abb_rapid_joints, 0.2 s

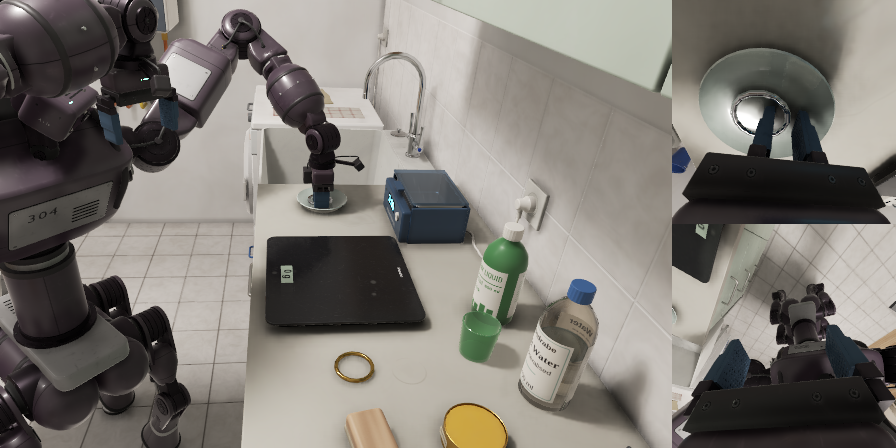R joints 155 41 -67 105 -50 98 -76, 453 77 329, 0 0 -100, 0 -100 0, 94. L joints 67 136 -69 123 113 -52 52, 460 556 20, 0 2 -100, 72 -70 -1, 24. Torso joints 104. Camera 1200 -357 623, -52 69 -50, 78 63 6
T_ROB_R: MoveAbsJ [154.9,41.3,-67.0,104.9,-50.5,98.3,-75.5], vmax, fine, tool0;
T_ROB_R: g_MoveTo 94.0;
T_ROB_L: MoveAbsJ [66.8,136.2,-68.6,122.9,112.8,-51.6,51.6], vmax, fine, tool0;
T_ROB_L: g_MoveTo 24.3;
Set_torso [103.9];

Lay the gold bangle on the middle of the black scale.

T_ROB_R: MoveAbsJ [154.9,41.4,-67.0,105.1,-50.5,98.3,-75.4], vmax, fine, tool0;
T_ROB_L: MoveAbsJ [67.6,137.5,-67.8,122.9,114.2,-53.2,50.6], vmax, fine, tool0;
